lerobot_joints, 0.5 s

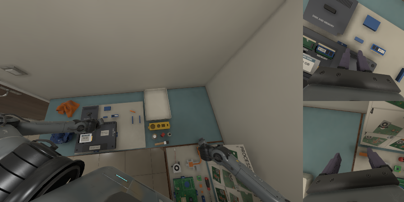R joints 45 57 -97 106 -38 -61 -21, 367 -345 178, 35 -31 -88, -64 -77 1, 80. L joints -23 72 -49 100 1 -40 -57, 178 503 107, 23 27 -93, 74 -67 -1, 24. Torso joints 706. Base. Head 25 68. Camera 212 24 1014, 34 16 -93, 42 -91 0
{"right_j1.pos": 44.6, "right_j2.pos": 57.3, "right_j3.pos": -96.6, "right_j4.pos": 106.0, "right_j5.pos": -38.2, "right_j6.pos": -60.7, "right_j7.pos": -21.1, "right_grip.pos": 85, "left_j1.pos": -23.0, "left_j2.pos": 72.2, "left_j3.pos": -49.2, "left_j4.pos": 100.1, "left_j5.pos": 1.1, "left_j6.pos": -39.8, "left_j7.pos": -56.6, "left_grip.pos": 25, "t1.pos": 706.1, "forward.pos": 0.0, "left.pos": 0.0, "turn_left.pos": 0.0, "pan.pos": 25.0, "tilt.pos": 68.0}

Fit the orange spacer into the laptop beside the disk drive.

{"right_j1.pos": 44.6, "right_j2.pos": 57.3, "right_j3.pos": -96.6, "right_j4.pos": 105.9, "right_j5.pos": -38.0, "right_j6.pos": -60.6, "right_j7.pos": -21.2, "right_grip.pos": 85, "left_j1.pos": -12.4, "left_j2.pos": 52.3, "left_j3.pos": -34.4, "left_j4.pos": 97.8, "left_j5.pos": -27.7, "left_j6.pos": -63.3, "left_j7.pos": -37.8, "left_grip.pos": 25, "t1.pos": 706.7, "forward.pos": -0.1, "left.pos": 0.2, "turn_left.pos": 0.0, "pan.pos": 25.0, "tilt.pos": 68.0}
